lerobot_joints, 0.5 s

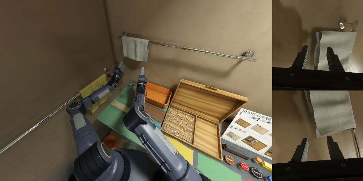R joints -58 91 -57 65 53 -57 -91, 706 140 315, 88 12 47, -46 -5 88, 40. L joints 52 80 76 71 -81 -32 -105, 757 339 313, 88 -15 46, -45 9 89, 40. Torso joints 581. Base. Head 15 45. Camera 52 24 737, 68 18 -71, 26 -97 0
{"right_j1.pos": -58.2, "right_j2.pos": 91.1, "right_j3.pos": -57.1, "right_j4.pos": 64.9, "right_j5.pos": 53.0, "right_j6.pos": -57.0, "right_j7.pos": -91.2, "right_grip.pos": 37, "left_j1.pos": 52.4, "left_j2.pos": 80.0, "left_j3.pos": 75.6, "left_j4.pos": 70.8, "left_j5.pos": -80.9, "left_j6.pos": -32.4, "left_j7.pos": -105.2, "left_grip.pos": 36, "t1.pos": 580.7, "forward.pos": 0.0, "left.pos": 0.0, "turn_left.pos": 0.0, "pan.pos": 14.9, "tilt.pos": 45.1}

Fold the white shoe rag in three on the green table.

{"right_j1.pos": -50.8, "right_j2.pos": 97.8, "right_j3.pos": -57.0, "right_j4.pos": 47.2, "right_j5.pos": 61.8, "right_j6.pos": -64.5, "right_j7.pos": -103.4, "right_grip.pos": 37, "left_j1.pos": 45.9, "left_j2.pos": 83.6, "left_j3.pos": 72.2, "left_j4.pos": 57.5, "left_j5.pos": -94.5, "left_j6.pos": -45.2, "left_j7.pos": -90.5, "left_grip.pos": 36, "t1.pos": 579.7, "forward.pos": -0.2, "left.pos": 0.0, "turn_left.pos": 0.0, "pan.pos": 15.1, "tilt.pos": 45.0}
